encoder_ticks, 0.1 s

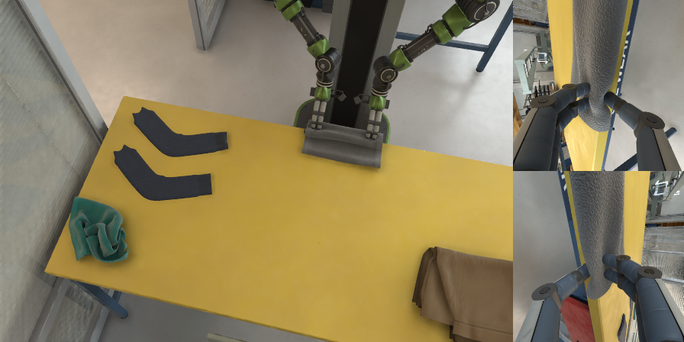R joints -59 -24 80 -23 -47 73, 312 -100 815, 86 0 -50, 50 0 86, 12, tips 0 -15 146, 12 13 147, -12 14 147. L joints -59 -24 79 -23 -47 74, 312 98 815, 87 0 -50, -50 0 -87, 16, tips 0 15 146, 12 -18 148, -12 -17 148. Torso joints 829. Base. Camera 1325 -36 2328, -45 -14 -88, -23 97 -3
1381,1774,2953,1784,1511,2882,12,0,-15,146,12,13,147,-12,14,147,1376,1776,2951,1782,1509,2886,16,0,15,146,12,-18,148,-12,-17,148,829,0,0,2048

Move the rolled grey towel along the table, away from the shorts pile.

1385,1771,2959,1785,1512,2878,0,0,-10,146,12,7,147,-12,8,147,1381,1773,2959,1785,1506,2879,0,0,11,146,12,-11,147,-12,-9,147,829,0,0,2048
